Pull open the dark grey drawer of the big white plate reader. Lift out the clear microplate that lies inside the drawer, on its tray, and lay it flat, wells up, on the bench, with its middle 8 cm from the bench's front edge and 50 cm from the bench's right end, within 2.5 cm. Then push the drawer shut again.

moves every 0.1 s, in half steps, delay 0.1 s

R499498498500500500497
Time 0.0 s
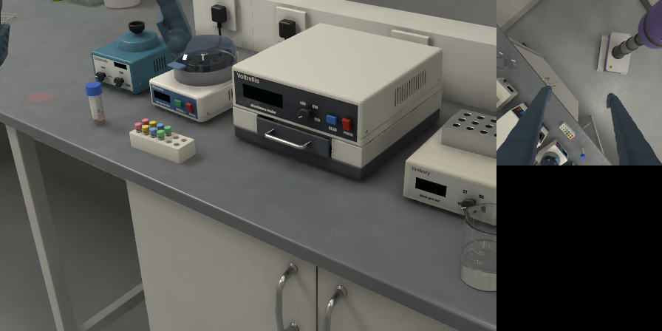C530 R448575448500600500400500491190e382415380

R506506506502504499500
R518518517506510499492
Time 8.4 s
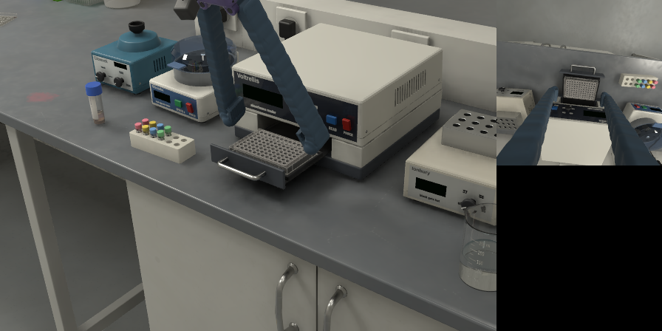C530 R503635510524593528424500565148e417473417

R501510502500500500493
R503522505500500500490
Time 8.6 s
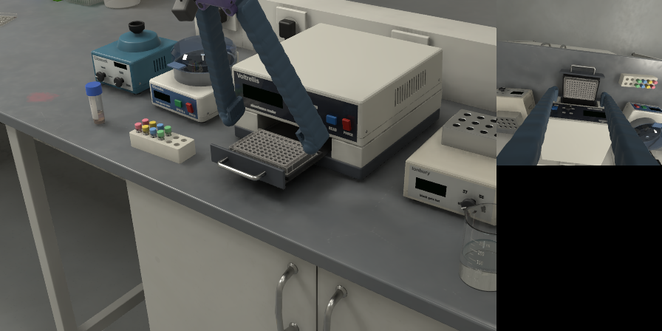C530 R503635510524593528424500565148e417472417

R502526504
R501520502
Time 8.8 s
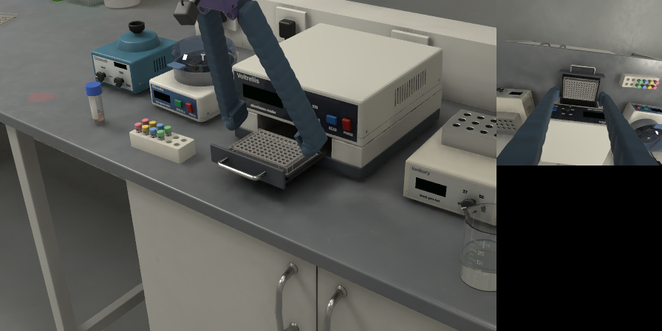C530 R503638511524593528424500565138e417475418

R502512499
R502510499
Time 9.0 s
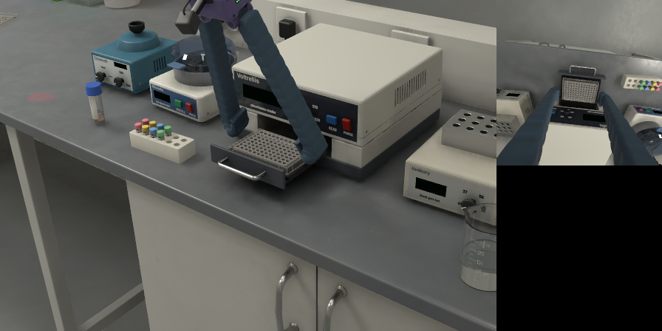C530 R503640511524593528424500565138e418477418

R499508498
R499504498
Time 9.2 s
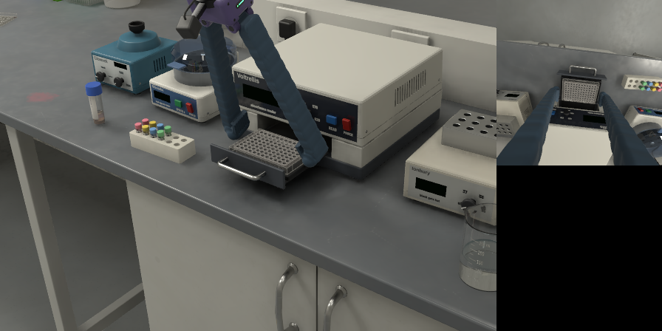C530 R504642511524593528424500565138e418478419

hold
hold
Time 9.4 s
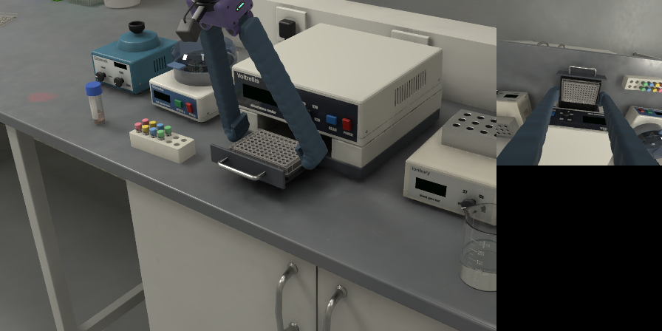C530 R503643511524593528424500565138e418478419

R499496498500498500482
hold
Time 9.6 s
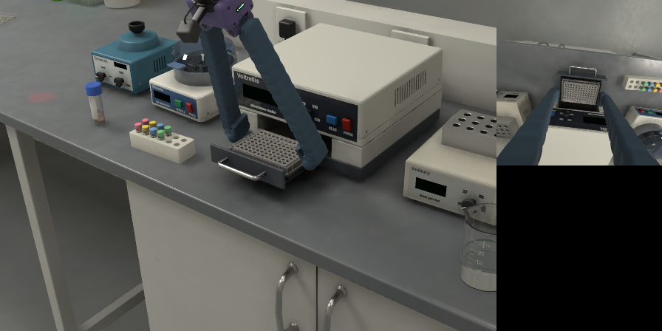C530 R504643511524593528424500565138e418478419

hold
hold
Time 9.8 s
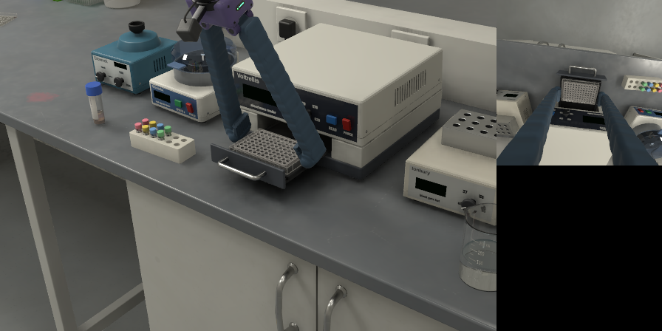C530 R503642512524593529423500564123e418478419

hold
R503504496500500500495
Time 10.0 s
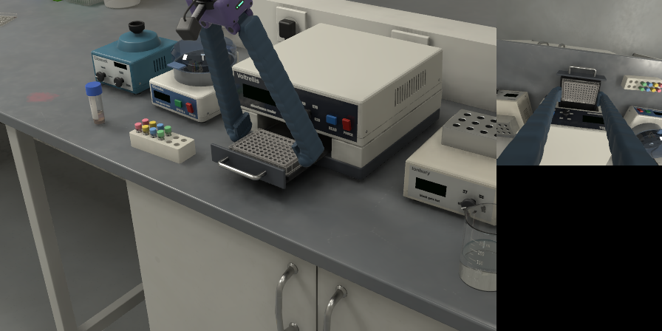C530 R503642511524593529423500564123e418478419

hold
hold
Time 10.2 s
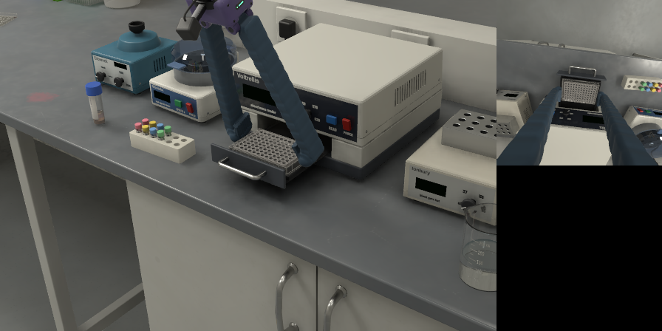C530 R503642511524593528423500564123e418478419

R501492497
R500478496
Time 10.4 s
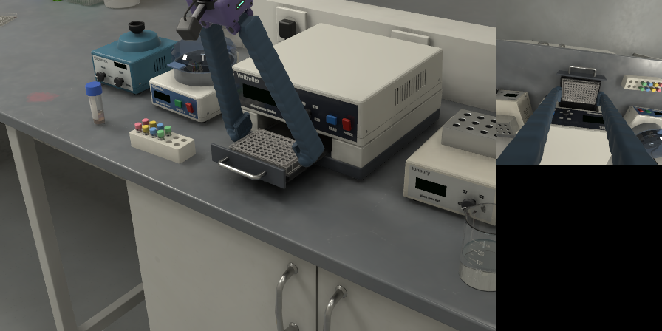C530 R503642511524593528423500564123e418478419

R495466491
R488458486
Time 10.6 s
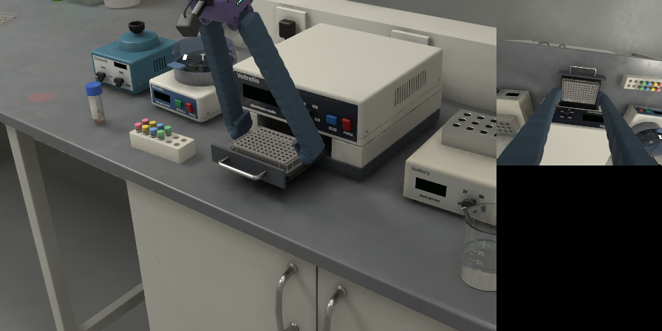C530 R503640511524593529423500564123e418476418

R488456486
R492458489
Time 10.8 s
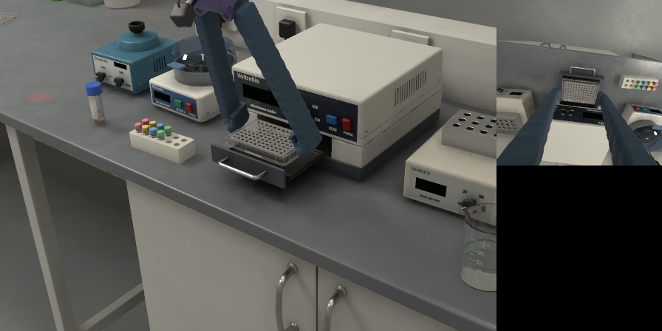C530 R502635509524593529423500564123e417472417

R496472493
hold
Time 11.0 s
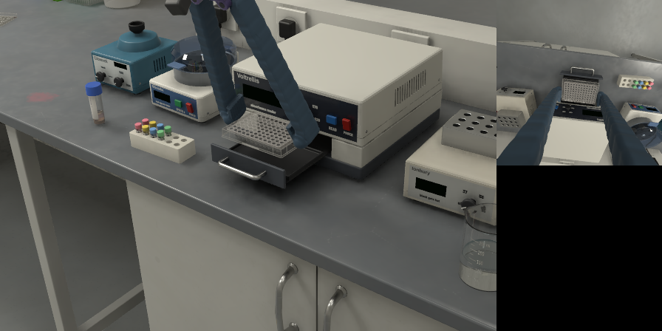C530 R501631508524593529423500564123e415468415

hold
hold
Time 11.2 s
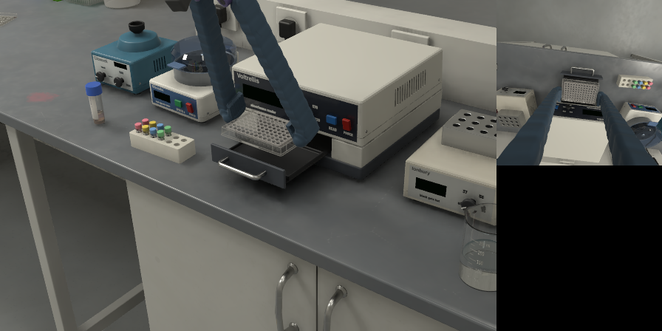C530 R501631508524593528423500564123e415468415

R513494482
R527496465
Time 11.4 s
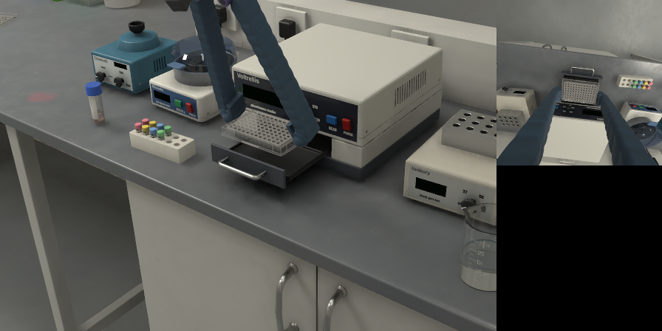C530 R501631508524593528423500564123e415468415

R541496449
R550496437
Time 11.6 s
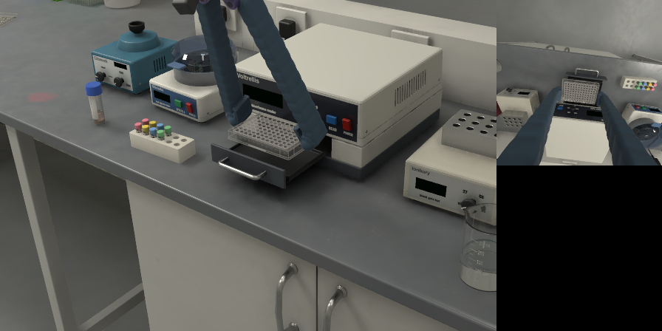C530 R505631504524593528423500564123e417468413

R557496429500502500500
R560498422
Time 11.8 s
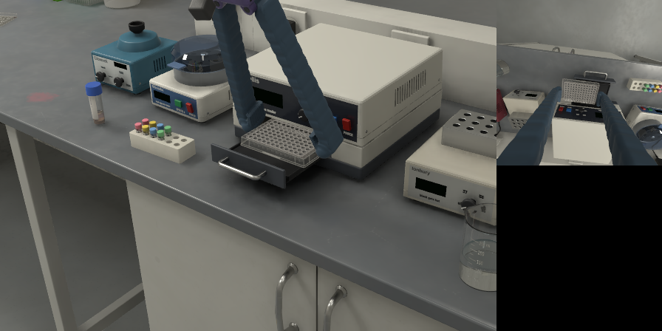C530 R511631497524593529423500564123e420467409

R564498420
R562498421
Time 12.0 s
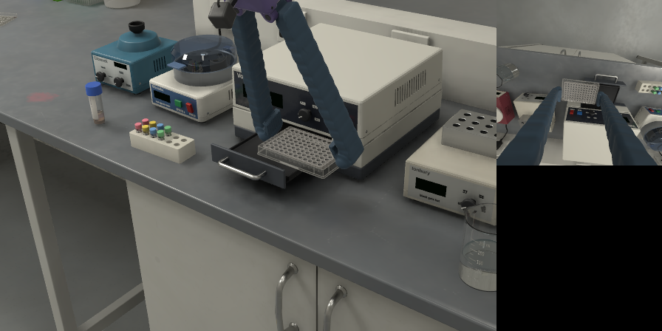C530 R518631488524593529424500565123e424467404

R559500428
R552504436
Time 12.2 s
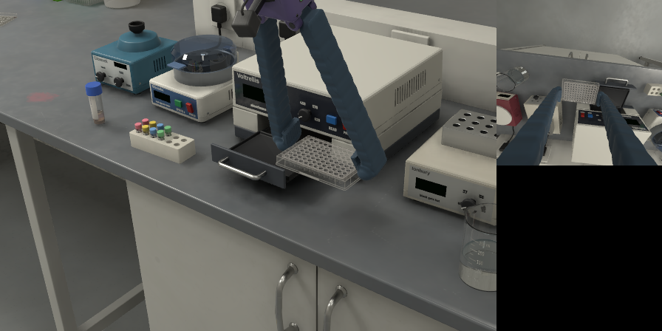C530 R525631480524593529424499564123e429467399

R541516449499502498500
R529530462
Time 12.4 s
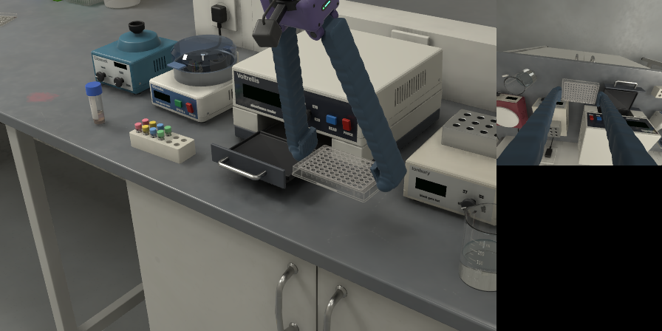C530 R530632473524593529424499565123e432468395

R519550476
R512562484
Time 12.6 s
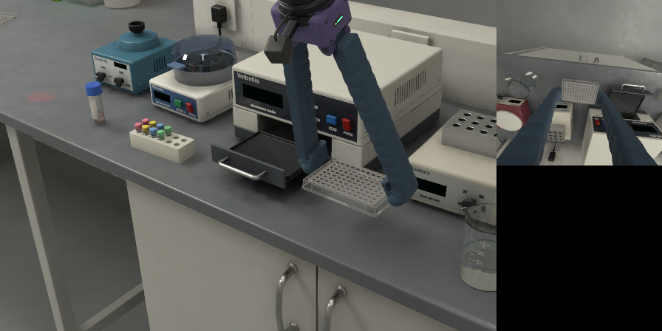C530 R533636470524593529424500565123e435470393

R507558492
R502546495499500498500
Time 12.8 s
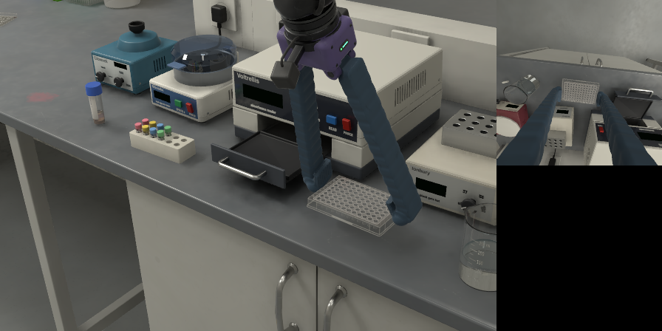C530 R534644468524593528424500565123e437475394

R501530497
R499522498
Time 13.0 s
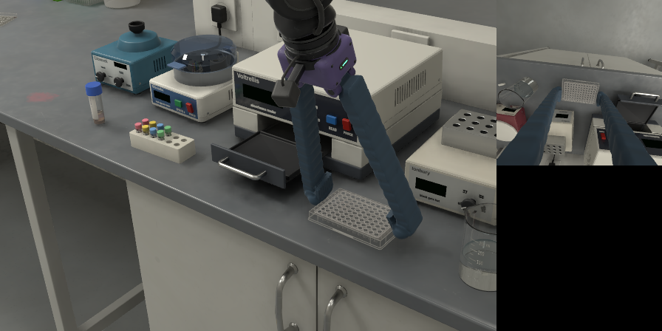C530 R535649468525593528424501565123e439479394

R499512498
R499502498503500501523
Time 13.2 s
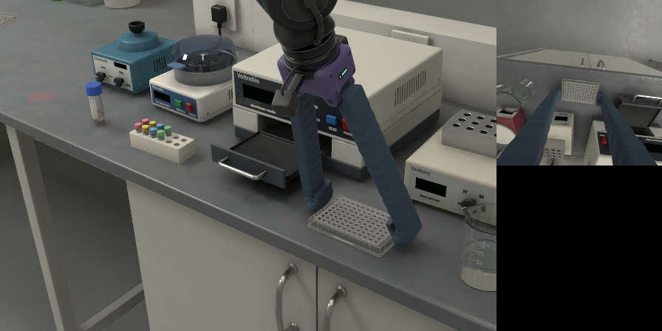C530 R534651468525593528424501565123e439481395

hold
hold
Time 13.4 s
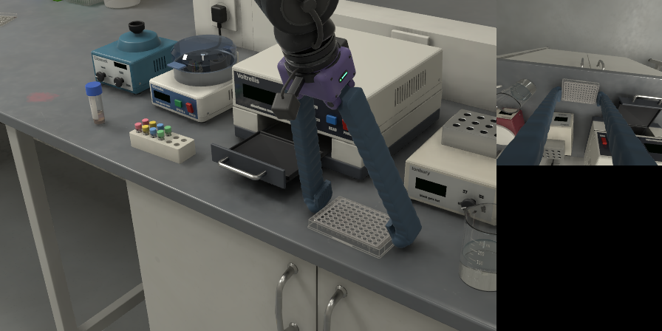C530 R534651468524593529424500565132e440481395

R500498500
hold
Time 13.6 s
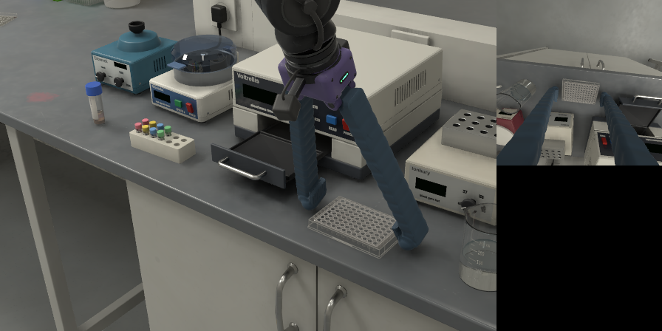C530 R534651468524593529424500565146e440481394

hold
hold
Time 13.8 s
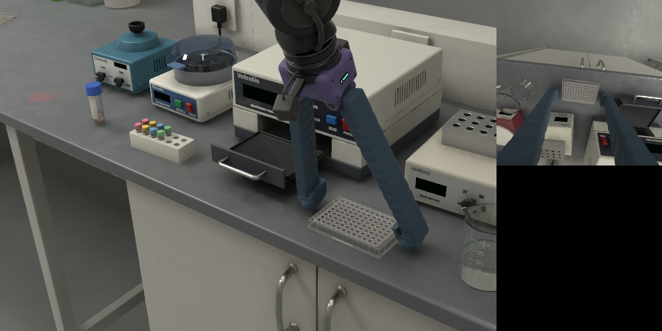C530 R535652468524593529424500565146e440481394

R494476494
R484456488500500500485
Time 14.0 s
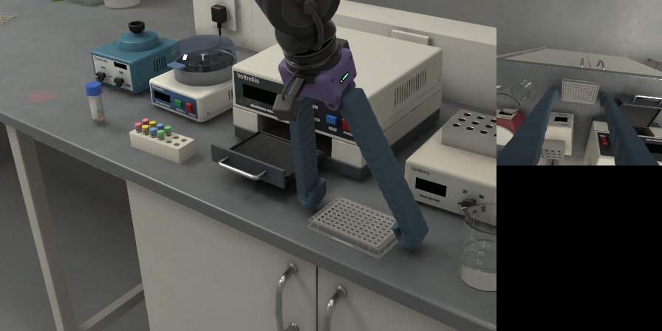C530 R534651468524593529424500565146e440481394

R469448485498500501500
R453458484496500502460
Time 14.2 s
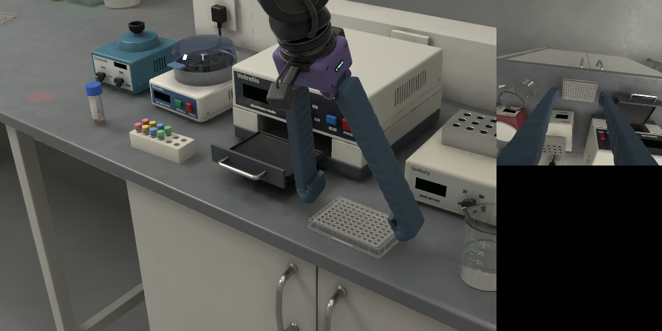C530 R532646466525592529424500565131e438476393

R433476489496500505464
R414488492494498506460
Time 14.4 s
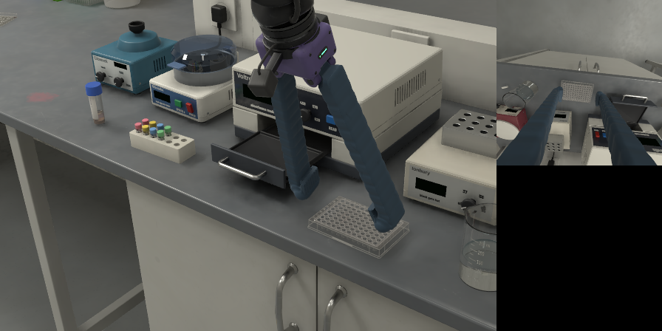C530 R527642465524593528424500565102e435470393

R401494494492498506460
R393498499493500508460
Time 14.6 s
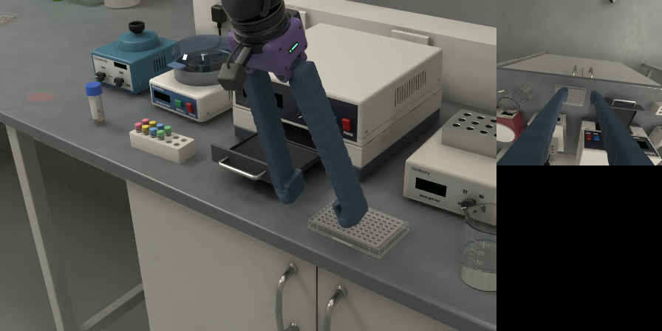C530 R516641464523594526424500565066e431465394

R394502514493500508472
R399508532494500506481
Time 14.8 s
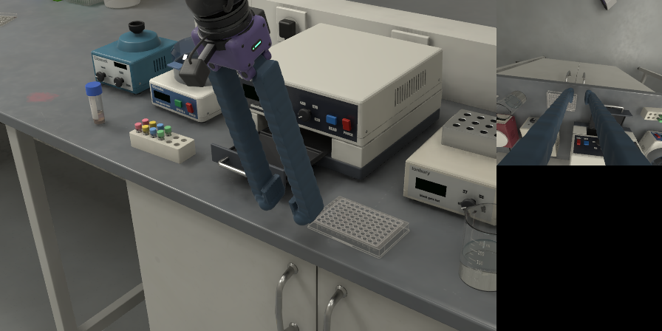C530 R504642465521595524424500565032e426460396

R409514551
R419516561497500504497
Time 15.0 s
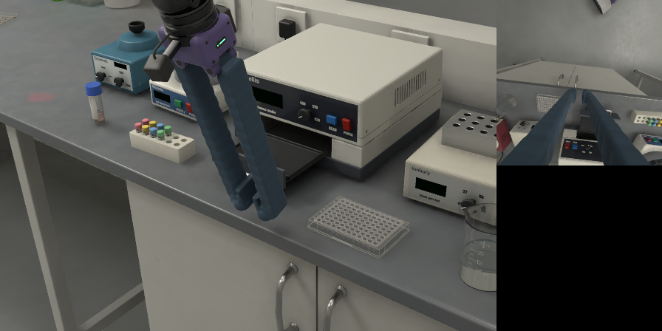C530 R494643469521595523424501565020e421458400

R438514558
R456512549
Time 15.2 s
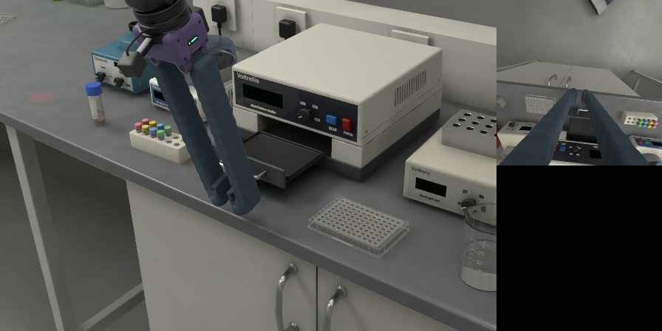C530 R485645476520596522424501565017e416458406

R477506542
R498502539
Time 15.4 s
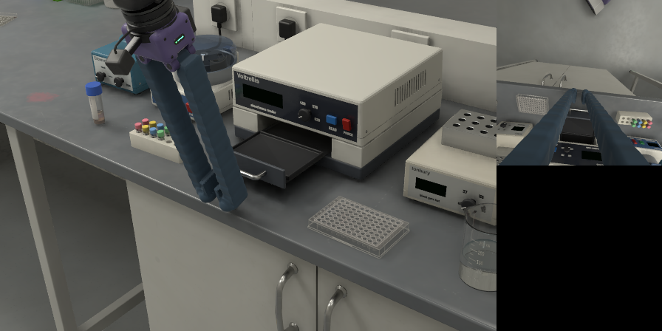C530 R481647481520596521424501565017e413459410

R522500541
R539498547
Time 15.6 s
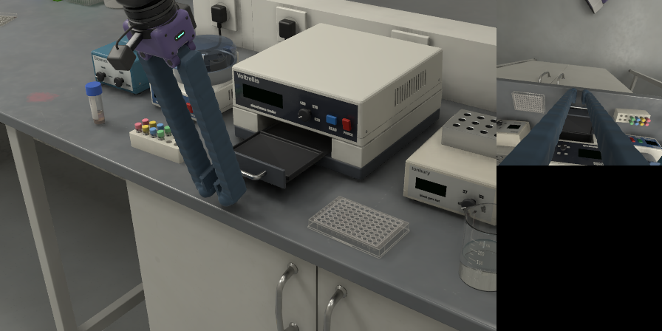C530 R482647486519596521424501565017e413461412

R548498556
R555496564
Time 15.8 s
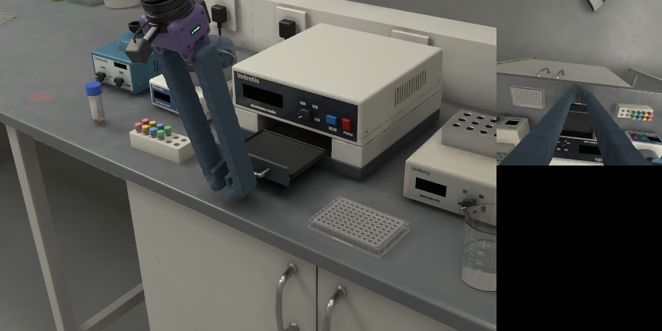C530 R487647491519596521424501565017e414466414

R556496563
R553496560
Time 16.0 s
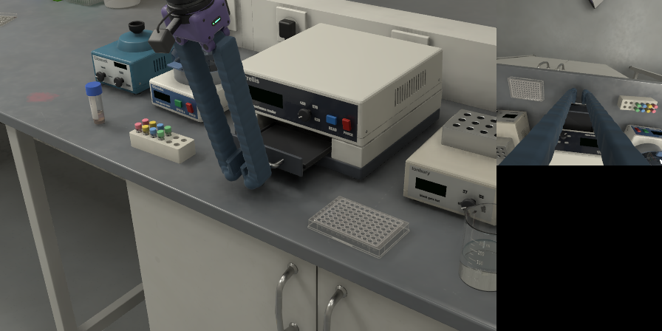C530 R493647499518596520424500565017e416472417

R546496552
R539496543505500497500
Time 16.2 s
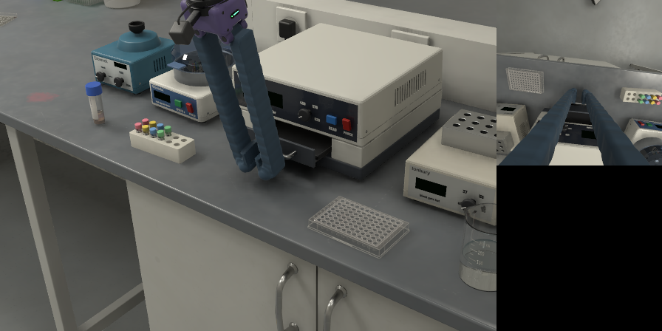C530 R498647505518596520424500565017e419479419

R529496532
R520494521
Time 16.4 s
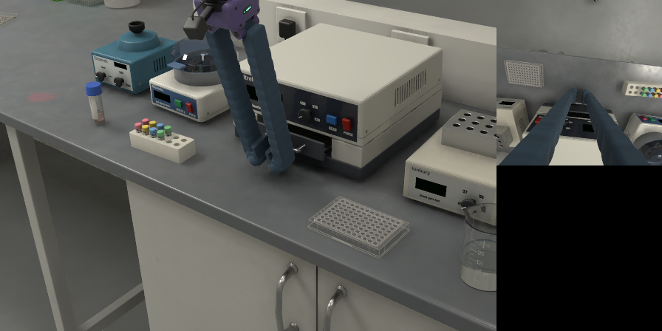C530 R502647509518596521424500565017e420485421

R511494512
hold
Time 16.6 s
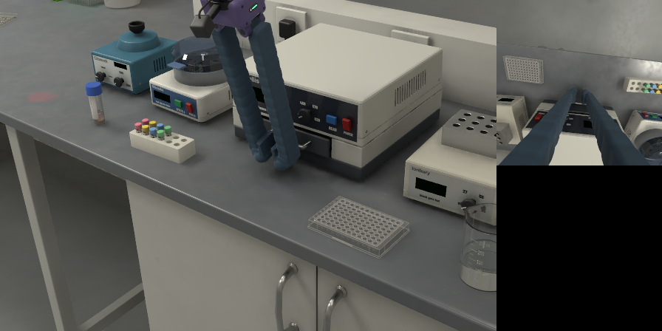C530 R504647511518596521424500565017e421488422

R503494501
hold
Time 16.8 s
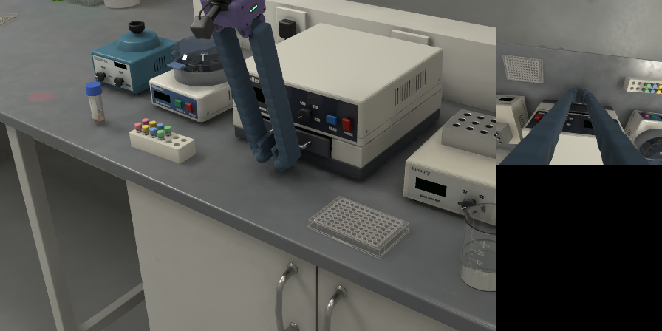C530 R504647511519596522424500565017e421488422

R499492498502500499504
R487484484
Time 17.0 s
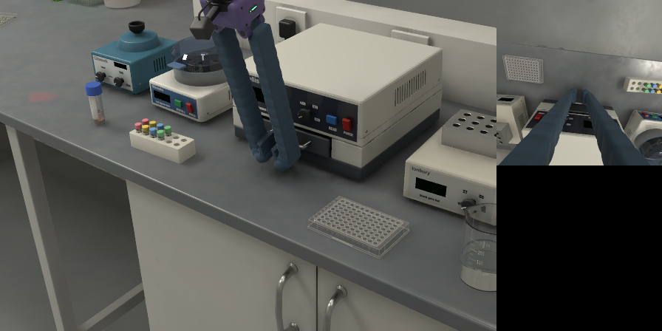C530 R504647511519596522424500565017e421488422

R474474469500500500540
R463454456500500500540
